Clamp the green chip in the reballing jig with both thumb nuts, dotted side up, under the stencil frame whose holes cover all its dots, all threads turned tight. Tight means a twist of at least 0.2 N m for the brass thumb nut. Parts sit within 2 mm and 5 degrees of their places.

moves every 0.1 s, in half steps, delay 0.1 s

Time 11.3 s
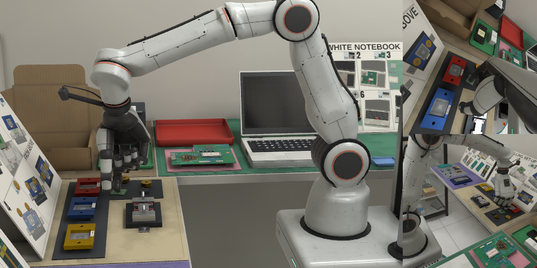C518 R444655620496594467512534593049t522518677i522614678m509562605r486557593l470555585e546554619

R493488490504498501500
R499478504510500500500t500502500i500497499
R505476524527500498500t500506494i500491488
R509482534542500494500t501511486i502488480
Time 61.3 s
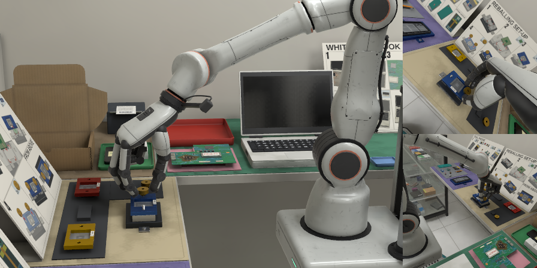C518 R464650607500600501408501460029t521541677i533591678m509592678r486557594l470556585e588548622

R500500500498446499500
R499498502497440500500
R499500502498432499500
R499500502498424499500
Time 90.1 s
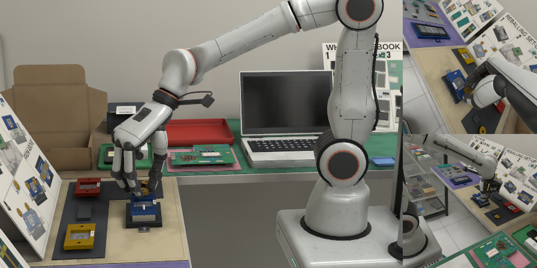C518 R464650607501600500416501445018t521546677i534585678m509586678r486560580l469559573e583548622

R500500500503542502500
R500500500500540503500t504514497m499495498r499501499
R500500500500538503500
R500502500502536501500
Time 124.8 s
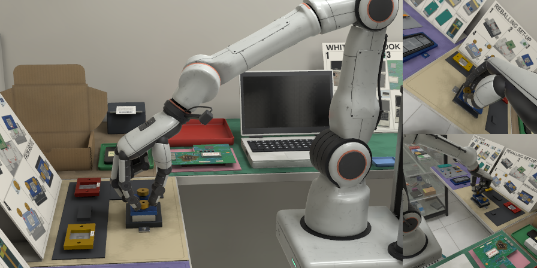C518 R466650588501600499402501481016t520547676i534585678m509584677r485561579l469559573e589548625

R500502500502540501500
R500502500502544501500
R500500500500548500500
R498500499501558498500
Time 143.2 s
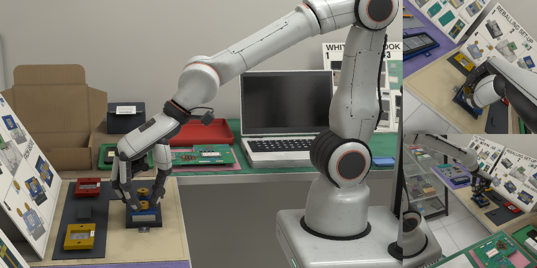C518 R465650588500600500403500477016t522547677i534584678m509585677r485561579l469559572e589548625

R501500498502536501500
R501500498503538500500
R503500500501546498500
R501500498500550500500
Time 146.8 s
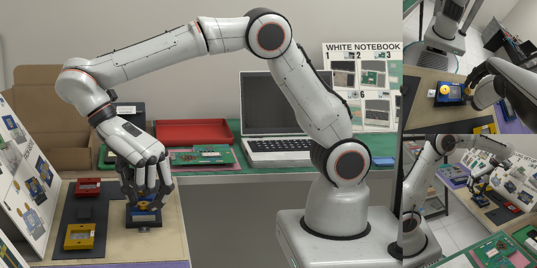C518 R465650588500600500595500470029t521541676i534592678m509592677r486557594l470556584e531562613

R501498498502404501500
R501500498503400500500
R501500498503396500500
R503500500503392500500
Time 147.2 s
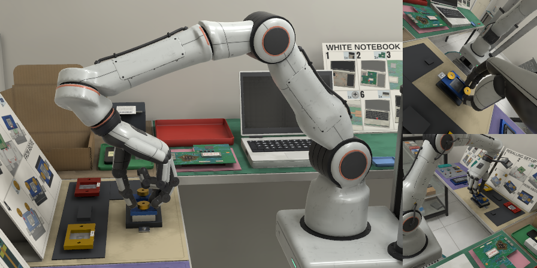C518 R465650588500600499591501541029t521541676i534592678m509592677r486557594l470556585e531563606

R503498500504390501500
R502496501504392501500
R502498501503394502500
R502498501502394501500
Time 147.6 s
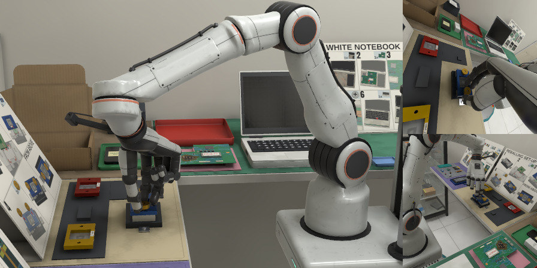C518 R465650588501600499532500595029t521541676i534592678m509592677r486557594l470556585e544557603

R503496500502392501500
R503496500500392503500
R503496502500396503500
R503496502500396503500
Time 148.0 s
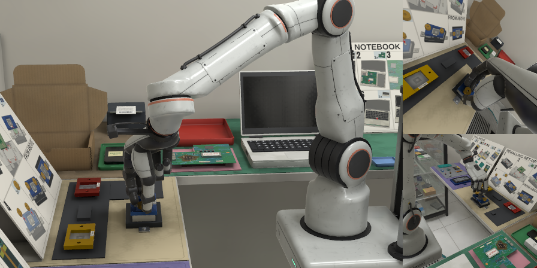C518 R465650588501600500454501589029t521541676i534592678m509592677r486557594l470556585e563550612

R504496501498400503500
R504496501498408503500
R502498501498418503500
R502498501498434503500
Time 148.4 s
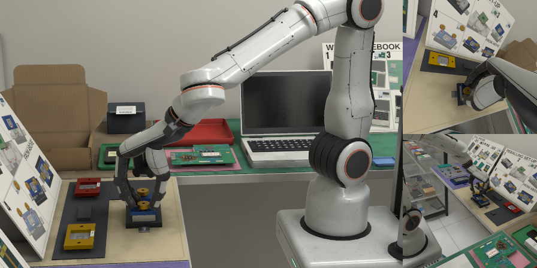C518 R466650588502600501406501535029t521541676i534592678m509592677r486557594l470556585e581548624

R502496501498444503500
R502496501498452503500
R500498503496460502500
R500498503497462500500
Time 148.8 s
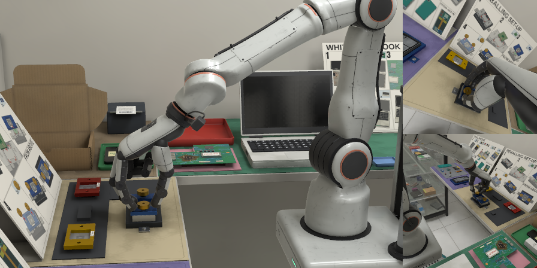C518 R466650587501600501400501495029t521541676i534592678m509592677r486557594l470556585e589548626

R500498503499464502500
R500498503499466502500
R500498503497466500500
R500500500497464500500
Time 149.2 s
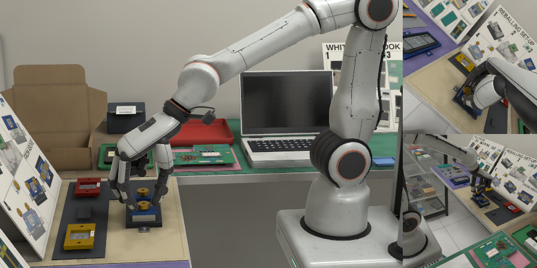C518 R466650588500600501405501468029t521541676i534592678m509592677r486557594l470556585e589548625

R500500500497462500500
R499498502498460499500
R499498502498458499500
R500498500497452500500
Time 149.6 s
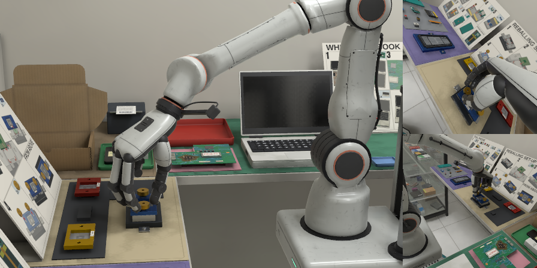C518 R466650588500600501419501441029t521541676i534592678m509592677r486557594l470556585e586548623

R500498500497446500500
R499500502498440499500
R500500503500432497500
R499500502500422497500
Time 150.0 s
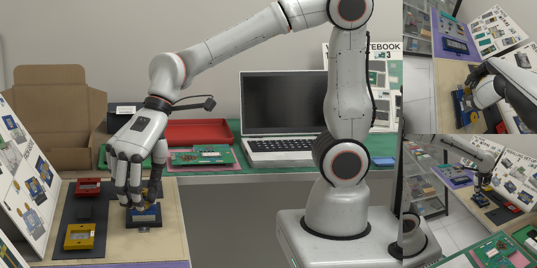C518 R465650588499600501451500413029t521541676i534592678m509592677r486557594l470556585e576548622

R500500500500414497500t500504500i500495500m500496500
R500502500498406496500
R502502501499400494500t500504500i500494500m500496500
R499504502501398496500t500499500i500495500m500496500
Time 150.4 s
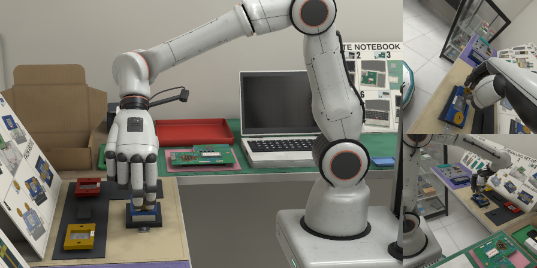C518 R465650588498600500516500401023t522544677i534587678m509588678r486557594l470556585e556551622

R500502500501410496500i500494500m500496500
R500502500502450494500i500499500m500496500
Rt500502500i499498499m500501500
Rt500507498i499496498m500499499r500501498l501500498
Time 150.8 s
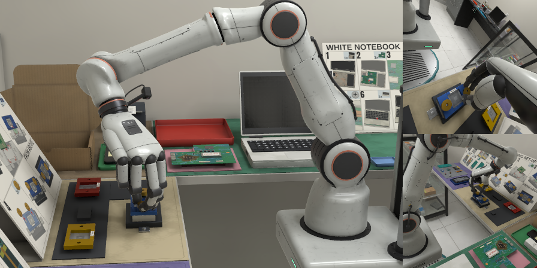C518 R465650588499600500563500423020t521543677i534584679m509584678r486557594l470556585e540557619

Rt501511497i499494498m500496498r500500496l501500496
Rt501508498m500496498r500500496
R502498501500502500500r500500496l501501496
R502498501500530500500i499495499r500500496l501501496
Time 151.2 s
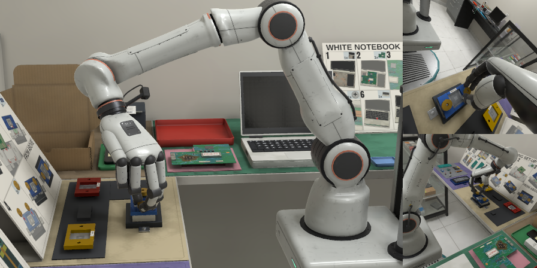C518 R465650588501600500563500422018t521545676i534583678m509584677r486557590l470556581e539557619

R502498501500572500500r500500496
R503498502499596502500t501508498r500501496l500501497
R503498502499604504500t502509498i499495498m499496499r500501496l500501497
R504498501499600504500t503511498i498494498r499501496l500501497
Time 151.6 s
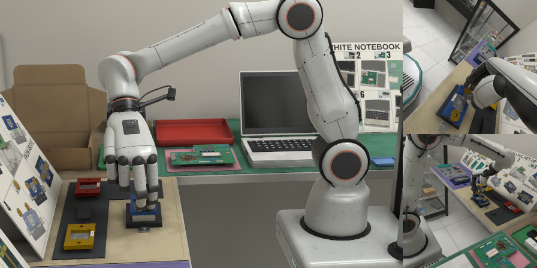C518 R465651588502600501513501401017t520545676i534583678m509584677r486557585l470558576e549553622

R504498501499594504500r499501497l500501497
R503498500499586504500r499502497
R503498500499576504500l500501498
R503498500499568504500r500502499
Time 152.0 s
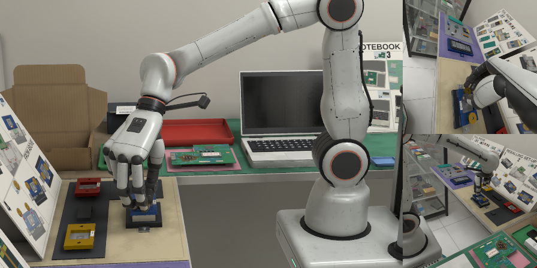C518 R465650588502600500447501415016t520546676i533583678m508584677r486559580l469559573e571548622

R503498500499558504500
R503498500502550504500r500502499
R503498500502546501500
R503498500500542503500
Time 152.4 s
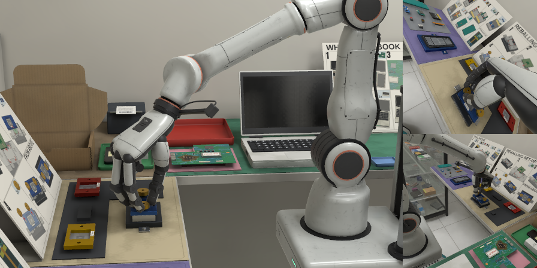C518 R465650588501600500417501444016t520546676i533583678m508584677r486561579l469559572e584548623

R503500500500538503500
R503500500502536501500
R503498500502536501500
R503498500502536501500
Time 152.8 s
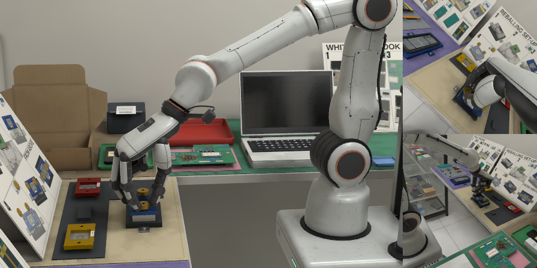C518 R465650588501600499404501471016t520546676i534583678m508584677r486561579l469559572e589548625

R503500500502536501500
R501500498502536501500
R501500498501540498500
R502500501501546498500
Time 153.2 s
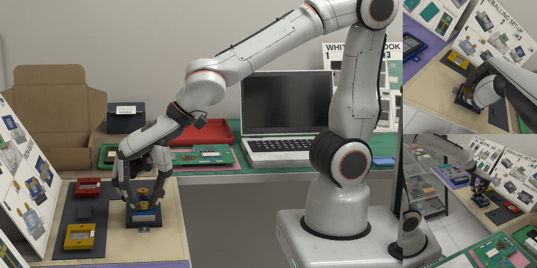C518 R465650588500600499400500498016t520547676i534583678m508585677r486561579l469559572e590548626

R502500501502554501500
R500498500502562501500
R500498500503570500500
R500500500501584498500
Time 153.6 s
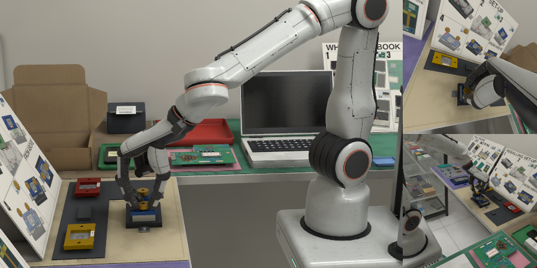C518 R465650588500600499408500540016t521546676i534584678m508584677r486561579l469559572e585548625

R500500500501594498500
R500498500502600497500
R500498500502602497500
R500500500501604498500
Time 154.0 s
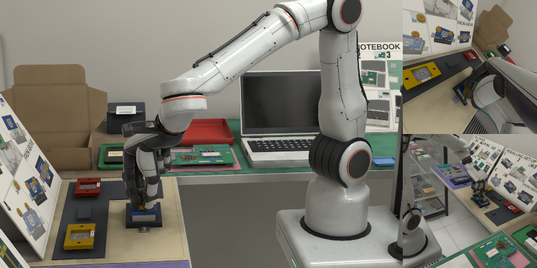C518 R465650588499600499457500590016t521546676i534584678m508584677r486561579l469559572e568549616

R500500500501604498500
R500500500501602496500
R502500501500604497500t502508498m500497499
R502498501500604497500t501503499i500498499m500499499
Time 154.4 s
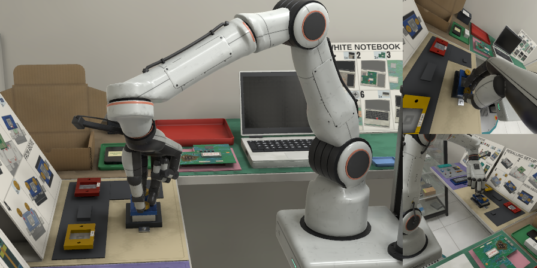C518 R465650588499600500533500594016t520546676i534583678m508584677r486561579l469559572e548555604

R502498501500600497500t501499500i500501500m500501500
R503500500497564498500t501499500i500502500
R503500500497524498500t501498500i499502500m500501500
R503500500498504499500t501498500i500502500m500502500
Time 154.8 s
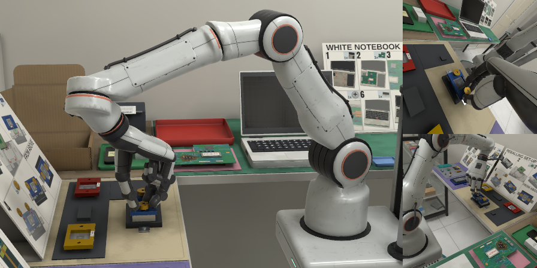C518 R465650588500600500580500560020t520544676i534586678m508586678r486561579l469559572e535562603

Rt501496500i500505500m500505500r500499501l500499501
Ri500507500r500498506l500498505
Rt500499500i500504500r500498505l501496506
R502498504500480500500m501501500r500498509l501498507
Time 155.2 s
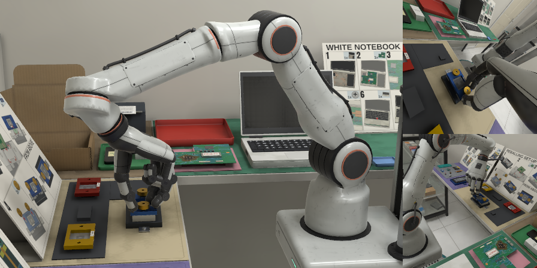C518 R465650588500600500580500560030t521540677i534592678m508591678r486559583l469557575e534562603

R502496504500442500500t500501500
R503494500499412502500r500499507l501500502
R502494501499402502500r500500503l501500502
R502496501502400501500r500500503l500500502
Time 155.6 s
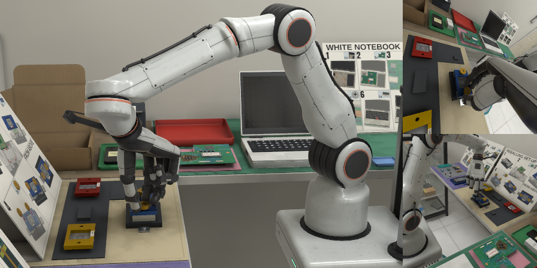C518 R465650588500600499544500590029t521541677i534592678m509591678r486557592l470556581e541559603

R502498501502398501500l500500503
R503496500500400503500
R503496500500400503500l501500502
R504496501502420504500
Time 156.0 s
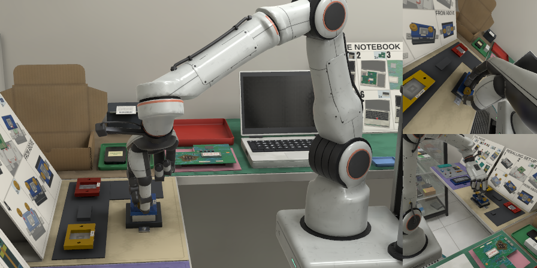C518 R465650588501600500469500595029t521541677i534592678m509591678r486557594l469556584e559551610

R506498499505460506500
R504500498508488509500t500505500i500494500m500495500
R502504497510500507500
R501504498508502506500t500504500i500493499m500495500
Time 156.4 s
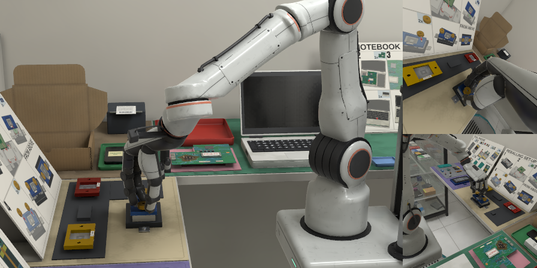C518 R466650588497600505444494583024t521544677i534589679m509588678r486557594l470556585e569549615

Rt500499500i500493499m499500500
Ri500497500m500501500
Rt501510497i499496498m500495498r500500498l500500499
Rt502520494i498493497m500491496r500500496l500500496
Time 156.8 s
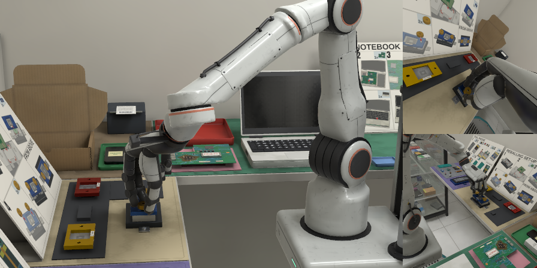C518 R465651587495600507445491583021t521544677i534584678m509588678r486557594l470556585e568549614

Rt501514497i498494498m500493498r500500496l501500496
R502498501t501514497i498493498m499493498r500500496l501501496
Rt501517495i498491497m499492497r500500496l501501496
Rt501518494i498490497m499491496r500500496
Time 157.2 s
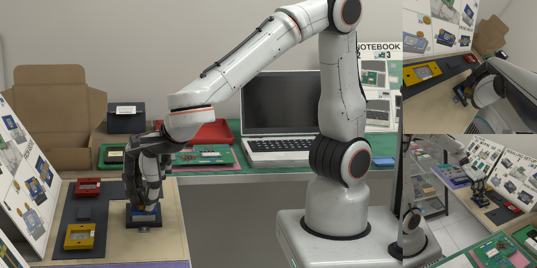C518 R465651587495600507445491583017t522547676i533584678m509586678r486557589l470556580e568549614

Rr499501496l500501497
R500498503500502500500r499501496l500501497
R502498501500520500500r500501496l500501497
R502500501500540500500
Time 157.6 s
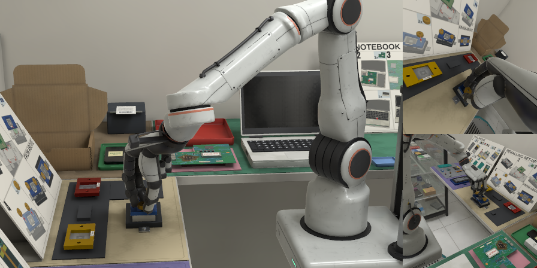C518 R465651587495600507447491584017t521547676i533584678m508586678r486558583l470558575e568549614

R500500503500550500500t502519494m500490496r500501497l500501498
R500498503501552498500t503521493i498489496m500489495r499502498l500501498
R500498503500554497500t505524492i498488496m500488495
R500500503498554499500t506525491i498488495m500488494r499502499
